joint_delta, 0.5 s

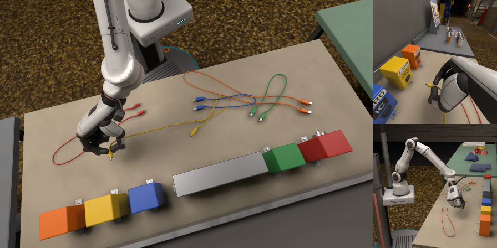R joints 32 24 107 -79 43 137, 571 -453 914, 45 -21 -87, -44 -90 -1, 0, tips 25 51 154, 27 77 157, 9 64 89, -14 60 80, -31 59 73. Torso joints 479. Base. Camera 824 -293 1510, -29 16 -94, 59 81 -4

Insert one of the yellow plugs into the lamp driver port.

R549571467431412557501t504526485i505476484m500500500r500500500l501500500 B500500500
